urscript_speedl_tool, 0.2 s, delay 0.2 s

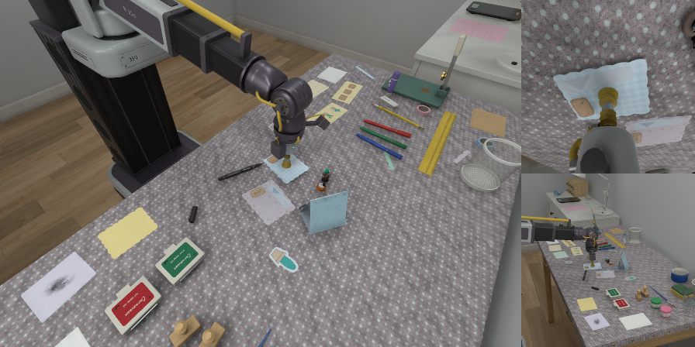R 65 488 449, 2 100 -2, 61 -3 -79, 0. Camera 490, 0 76 65, 100 0 0

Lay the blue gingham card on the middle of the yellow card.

speedl(in_tool([0.000, 0.000, 0.000, 0.00, 0.00, 0.00]), a=5)
rq_move(255)
